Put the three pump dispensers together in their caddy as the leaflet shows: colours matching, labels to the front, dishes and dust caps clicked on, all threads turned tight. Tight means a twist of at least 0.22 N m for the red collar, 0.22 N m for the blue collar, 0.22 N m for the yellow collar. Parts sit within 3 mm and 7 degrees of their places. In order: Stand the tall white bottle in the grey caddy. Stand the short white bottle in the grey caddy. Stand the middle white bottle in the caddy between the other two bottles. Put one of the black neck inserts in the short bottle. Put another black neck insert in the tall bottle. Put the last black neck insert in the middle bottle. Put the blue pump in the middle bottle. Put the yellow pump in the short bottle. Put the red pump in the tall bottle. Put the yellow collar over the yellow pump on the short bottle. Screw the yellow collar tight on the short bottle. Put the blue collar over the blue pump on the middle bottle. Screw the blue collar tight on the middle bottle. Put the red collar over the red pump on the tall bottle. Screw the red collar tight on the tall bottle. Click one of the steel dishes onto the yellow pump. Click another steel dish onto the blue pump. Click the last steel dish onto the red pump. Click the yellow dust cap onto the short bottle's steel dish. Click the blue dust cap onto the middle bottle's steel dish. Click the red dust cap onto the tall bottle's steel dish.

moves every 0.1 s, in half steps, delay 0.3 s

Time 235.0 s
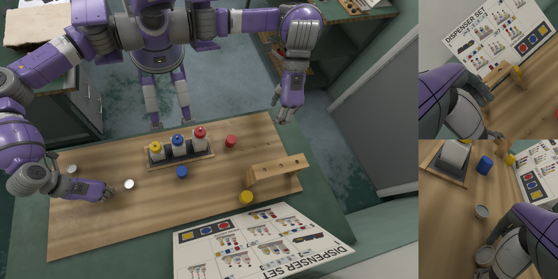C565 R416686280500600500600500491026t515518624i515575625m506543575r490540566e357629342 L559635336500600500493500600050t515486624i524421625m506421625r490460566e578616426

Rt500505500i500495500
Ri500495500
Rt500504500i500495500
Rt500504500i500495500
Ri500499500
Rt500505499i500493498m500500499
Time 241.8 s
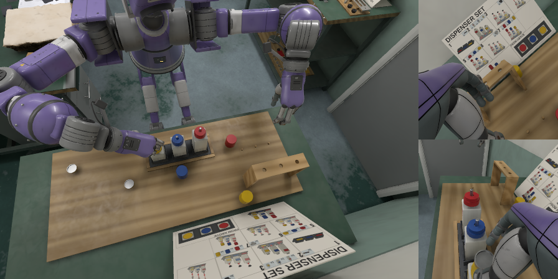C565 R459654316509591540597502474026t515519624i515575625m507544574r490540566e367622335 L559635336500600500492500600050t515486624i524421625m506421625r490460566e578617426

R500500506471500506500
R501500502484500504500
hold
hold
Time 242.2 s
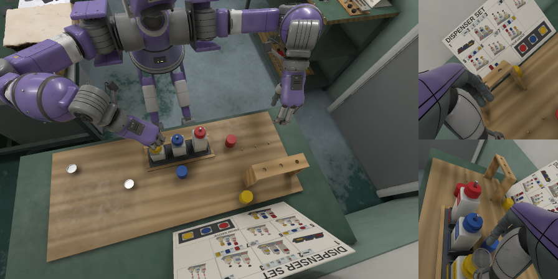C565 R459654316501600504596500473026t515519624i515575625m507544574r490540566e364616338 L559635336500600499493500600050t515486624i524421625m506421625r490460566e578617426

hold
R499502502t500506500i500495500
Rt500511500i500489500
R498502499t500512500i500488500
Rt500511500i501488500
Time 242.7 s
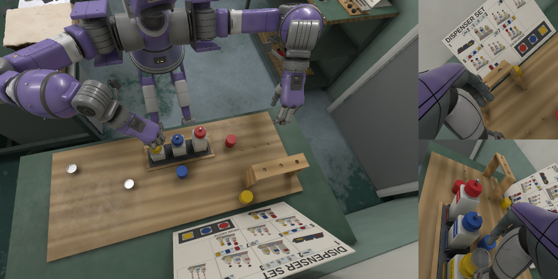C565 R459654316500600500596500473026t515519624i515575625m507544574r490540566e364615338 L559635336500600500493500600050t515486624i524421625m506421625r490460566e578617426

R500502500t500503499i500496499
Rt501511497i502487496m500500498r500500498
R500504500t500502500i500498500m500500501r500500501
R500510500r500500501
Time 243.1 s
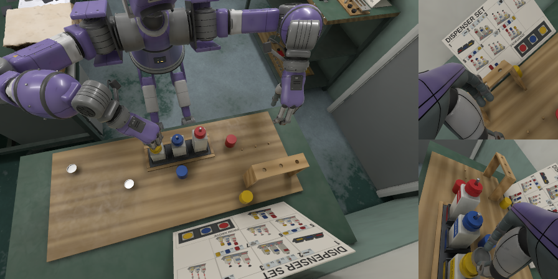C565 R459654316500600500596500473007t515531624i515562626m507544574r490540566e364615338 L559635336500600500493500600050t515486624i524421625m506421625r490460566e578617426

R500520500t500499500i500501500m500500501r500500501
R500528500t501513496i502487495m500500497r500500497
R500530500t501516495i502485495
R501530498t502522492i503483492m500500497r500500497
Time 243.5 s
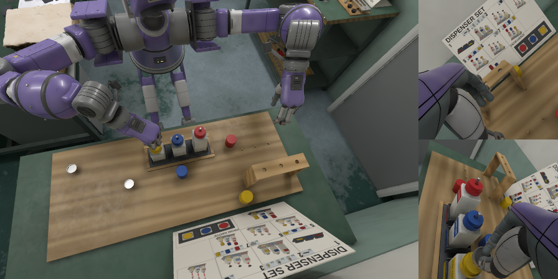C565 R459655316500600500596500473000t515537623i516555624m507544574r490540566e364616338 L559635336500600499493500600050t515486624i524421625m506421625r490460566e578617426

R503530497m500500497r500500497
R503528497t499497502i498510503m500500503r500500503
R503510497t500497502i498510504
R503494497t499496502e499488502
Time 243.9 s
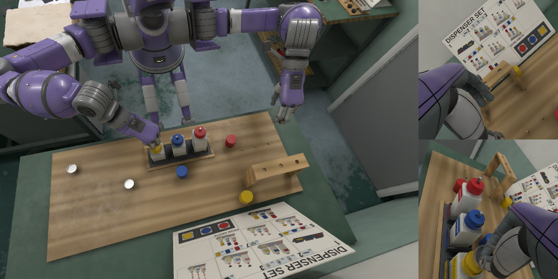C565 R459656317500600499596500473000t515538623i518548622m507544571r490540563e364616338 L558634337500600499493501600050t515486624i524421625m506421625r490460566e578617426

R501492496t500496502i499503501e499492502
R500494500e499494502
Rt500501500
Rt500502499
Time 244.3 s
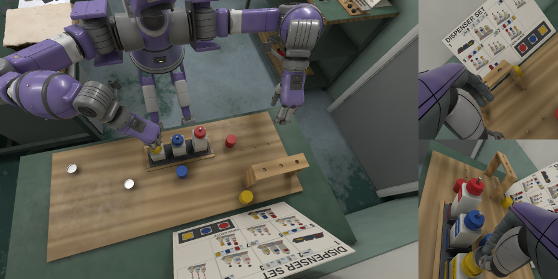C565 R459655316499600500596501473000t515537624i517556626m507544574r490540566e364615338 L559635336500600500492500600050t515486624i524421625m506421625r490460566e578617426

hold
R500504500
R500510500
R500524500
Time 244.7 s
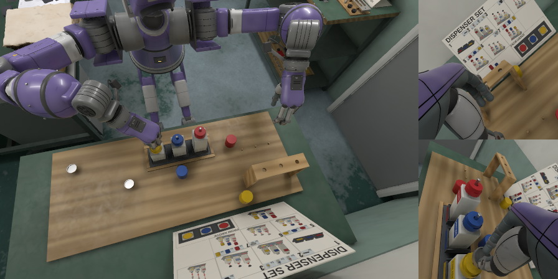C565 R459654316500600500596500473000t515536625i516558626m507544574r490540566e364615338 L559635336500600499492500600050t515486624i524421625m506421625r490460566e578616426

R500534500
R500536500
R499536498t501501500
hold
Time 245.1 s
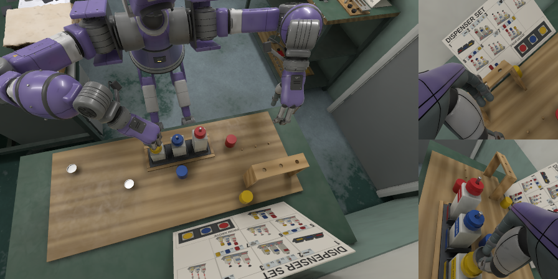C565 R459656316500600499596499473000t514535624i516557626m507544574r490540566e364615338 L559635336500600499493501600050t515486624i524421625m506421625r490460566e578616426

R499532498t501502500i500502500
R499512498
R499492498t502502500
R501486498
hold
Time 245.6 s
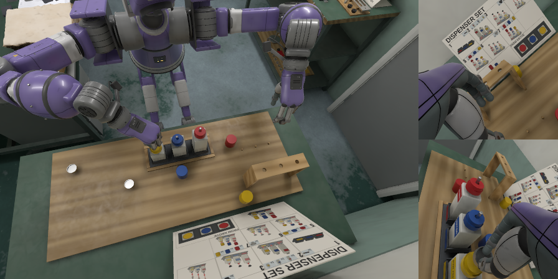C565 R459656316501600499596499473001t514535624i516557625m507544574r490540566e364616338 L559635337500600499493501600050t515486624i524421625m506421625r490460566e578616426

Rt499500500i500499500
hold
R496498499501502498500t499496500i499503500 L497500497t500502500i500497500m500497500
R478486491501510498500t500490500i499509500 L474502490500502500500t500503500i500496500m500496500
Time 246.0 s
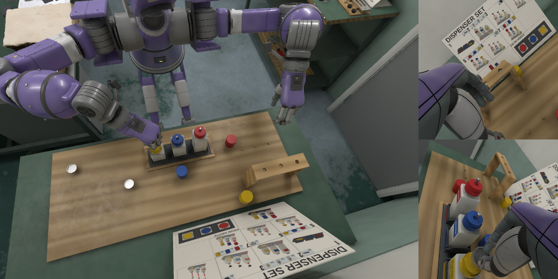C565 R459654316500600500596500473000t516536624i516558625m507544574r490540566e364615338 L559635336500600500492500600050t515486624i524421625m506421625r490460566e578616426

R451472482500520500500t500486500i499514500 L445502480500504500500t500503500
R423460469500532500500t500483500i500517500e450490542 L416506467500506500500
R406456464500540500500t500487500i500513500e448488549 L401510461500508500500
R395454459500544500500 L391512458500508500500
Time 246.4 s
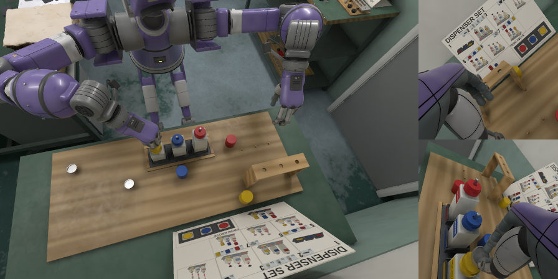C565 R458653316500600500596500471005t515532624i515561625m507544574r490540566e363615339 L557635336500600499493501600054t515487624i524419625m506419625r490460566e578616425

R393458459500546500500 L388512455500508500500
R393466459501548502500 L389512457500508500500e471466421
R392468456501550502500 L392514456500508500500
R393472459499550502500 L391512458500510500500
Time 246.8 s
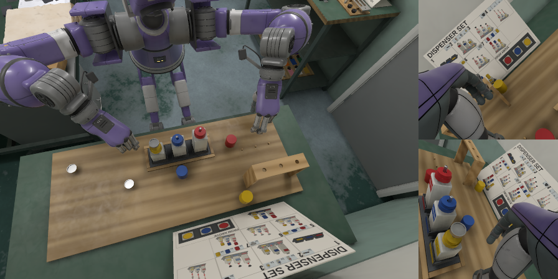C565 R440644309501600500585499447031t515516624i515578625m507544574r490540566e352614349 L538636328500600500498500600057t515489624i524417625m506417625r490460566e576611413

R397476460499548502500 L390512456500510500500
R416482467500540500500 L388516457499508502500e445478415
R440488476500530500500 L390518456499508502500e440480420
R468494487499516502500 L391522458498508499500e434486420
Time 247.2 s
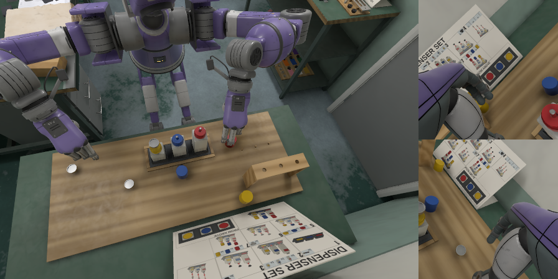C565 R418638300501600500562500421032t515515624i515579625m507544574r490540566e344616358 L516639319500600500504500600057t515489624i524417625m506417625r490460566e569605396

R489498495 L395524459498508499500e432494426
L392528456499508502500e424500426
L396532457499508502500e425506435
R502500501500500500500 L397538460500508500500e420512437
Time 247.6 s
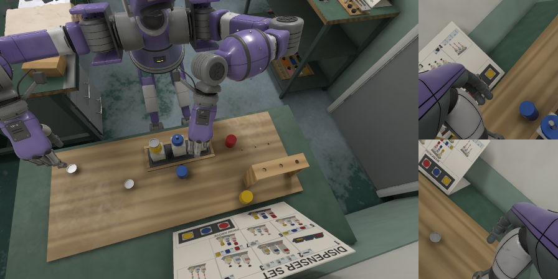C565 R404635295501600500543500410032t515515624i515579625m507544574r490540566e341617362 L493642310500600500510500600057t515489624i524417625m506417625r490460566e557601379

L399544460498508499500e421518444
L403554461498508499500e416526446
L407562462498508501500e420532454
L409568463499508502500e418536460
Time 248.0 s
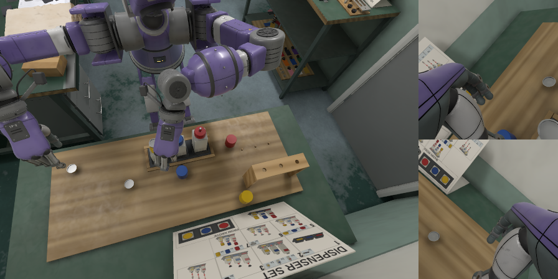C565 R404635295500600500543500410032t515515624i515579625m507544574r490540566e342617361 L471649302500600501516499599057t515489624i524417625m506417625r490460566e540602365

L414568465498506501500e420540466
Re499496504 L422574469498506499500e424552468
Re499490504 L431576472498506499500e434574475
R500500500 L456570481498506499500e459578484
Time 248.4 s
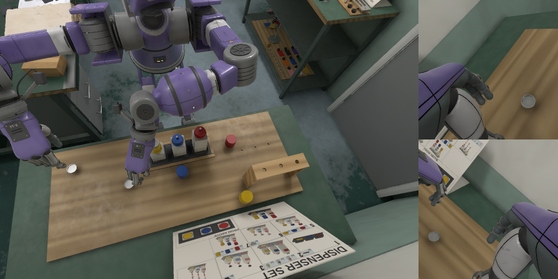C565 R404635295500600500543500410032t515515624i515579625m507544574r490540566e342617361 L451661294500600501521499598057t515489624i524417625m506417625r490460566e523608355

L482560491e484572491
L499534498e501540498
L502514499499500502500
hold
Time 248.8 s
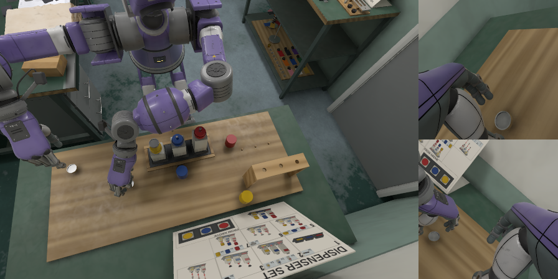C565 R404635295500600500543500410032t515515624i515579625m507544574r490540566e341616362 L437676289501600501525499597057t515489624i524417625m506417625r490460566e509621350

hold
L501508498t500497500i500503500m500503500
L501516496t500494500i500505500m500505500e500520500
L501524498i500505500m500505500e500530500
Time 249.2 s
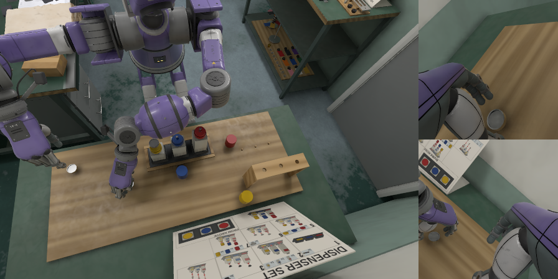C565 R404635295500600500543500410032t515515624i515579625m507544574r490540566e341616362 L437680288500600500526500597057t515489624i524417625m506417625r490460566e509626349

L502522499t500496500i500505500m500505500e502528501
L502518501t500496500i500505500m500505500
L500510500t500496500i500505500m500505500
Lt500496500i500505500m500505500
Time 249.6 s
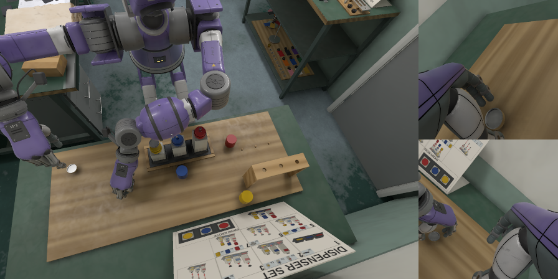C565 R404635295500600500543500410032t515515624i515579625m507544574r490540566e341616362 L437682288500600500526500597049t515485625i524421625m506421625r490460566e509629349

L500502500t500496500i500505500m500505500
Lt500496500i500505500m500505500
Lt500495500i500505500m500505500
Lt500495500i500505500m500505500
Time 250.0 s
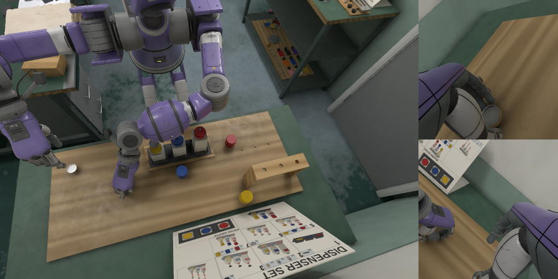C565 R404635295500600500543500410032t515515624i515579625m507544574r490540566e341616362 L437685288500600500526500597037t515480625i524428625m506428625r490460566e509632349

L500496500t500499500i500501500m500501500
L501476502t500491498i499504499m500504498r500500499
L507450506t501483496i499507498m500507497r500500497
L522426517t502477493i498510497m500510496
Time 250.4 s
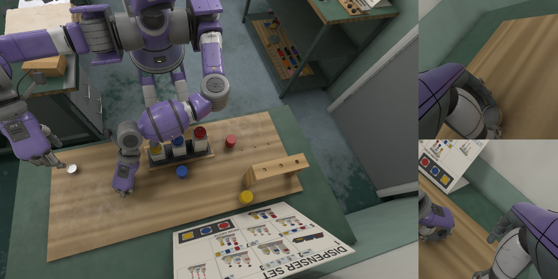C565 R404635295500600500543500410032t515515624i515579625m507544574r490540566e341616362 L437686288500600500526500597028t515476625i524433626m506433626r490460566e509632349

L539416530r500500497
L550410537i498512497m499512496r500500497e559448513
L551410540e559444519
Re500498500 L552410542r500500497
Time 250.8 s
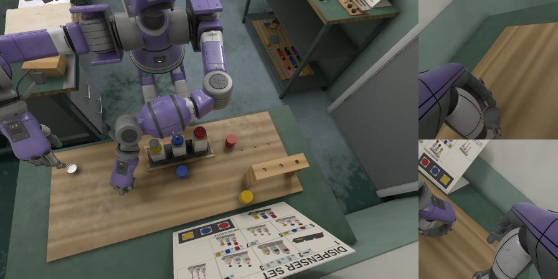C565 R404635295500600500543500410032t515515624i515579625m507544574r490540566e341616362 L439677289500600500526500597026t515474624i524434625m506433625r490460563e512628350

L552412542
L559428548t502478494r500499497
L565426550e561460534
L573444557e573466544
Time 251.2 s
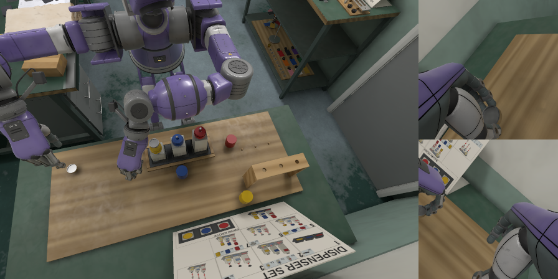C565 R404634295500600500543499410032t515515624i515579625m507544574r490540566e341616362 L449658297500600499526501597025t515474624i524434626m506434625r490459560e524617353

L580458563t502478493r500499499
L579478565
L576494562
L559510546
